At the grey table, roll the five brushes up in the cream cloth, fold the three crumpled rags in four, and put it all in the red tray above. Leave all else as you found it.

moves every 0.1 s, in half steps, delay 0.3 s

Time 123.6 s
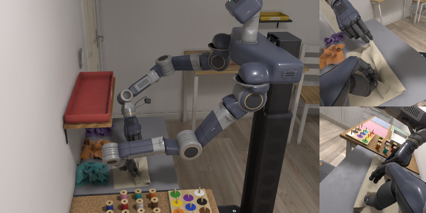C527 R479719584526597503509500400040t515520624i524574625m506575625r490540566l479539560e509649663 L473730542534594503509500400000t516457622i523444625m506444624r490457556l478458551e529681524

L500496498t499513502i501492501m500492501r500501505l501501506
L500496498i501494501m500494501l500500504
Lt500508501i500494500m500494500r500500502l500500503
L500496498t500503500i500497500m500498500
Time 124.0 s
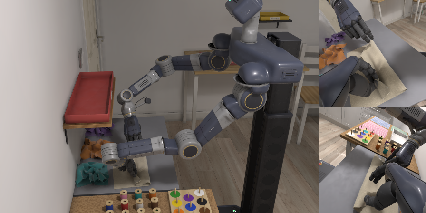C527 R479719584526597503509500400040t515520624i524574625m506575625r490540566l479539560e509649663 L472730541534594503509500400006t515463623i524441625m506441625r490459562l479461556e528680524

L500488498500500508500t500504500i500495500m500496500r500500502
L502480496498500516500i500497500r500500502
L506478496498500518500t500505500i500496500m500495500
L506476496498500518500m500497500
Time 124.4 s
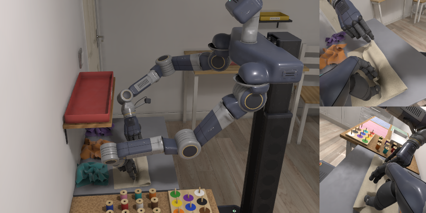C527 R479719584526597503509500400040t515520624i524574625m506575625r490540566l479539560e509649664 L472730541534594503509500400022t515472625i524435625m506435625r490459564l478461559e528680524

L504476496498500518500t500505500i500496500m500496500
L504478496498500518500
L504478496500500518500t500504500i500496500m500496500
L504478496500500518500
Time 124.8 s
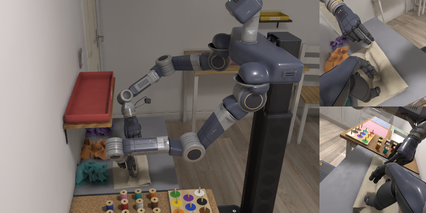C527 R479719584526597503509500400040t515520624i524574625m506575625r490540566l479539560e509649664 L471725540520598501509500400032t515476624i524430626m506430625r490460566l479461560e534686525

L504476496498500518500t501504500i500496500m500496500
L504478498498500516500
L504486498
L502496498500500502500t500501500
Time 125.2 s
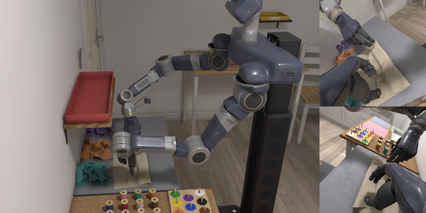C527 R479719584526596503509500400040t515520624i524574625m506575625r490540566l479539560e509649663 L471721539508600501509500400039t514480624i524426626m506426626r490460566l479461560e538689526

hold
hold
R482500502498500508500t500499500 L490504496500500502500
R464502504498500516500i500501500m500501500 L480508492
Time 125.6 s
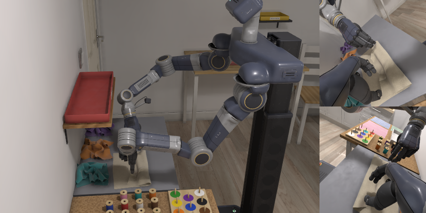C527 R479719584526597503509500400040t515520624i524574625m506575625r490540566l479539560e509649663 L471718539500600500509500400045t515483624i524423626m506423626r490460566l479461560e540691526

R458504504498500518500 L476510492500500504500
R458504502498500518500t500499500i500501500 L476512492
R458504504500500518500i500501500e494494490 L478510492500500504500
R458504504500500516500t500498500i500501500m500501500 L480510494
